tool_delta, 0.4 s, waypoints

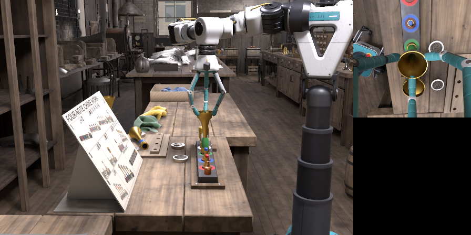R 102 282 1358, -1 100 0, -83 -1 56, 49, tips 0 -31 198, 28 16 199, -26 16 199. Base. Camera 471, 0 22 98, 100 1 0

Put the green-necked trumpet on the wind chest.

R500499501500500508504t500497500i502501500m498502500 B500500500
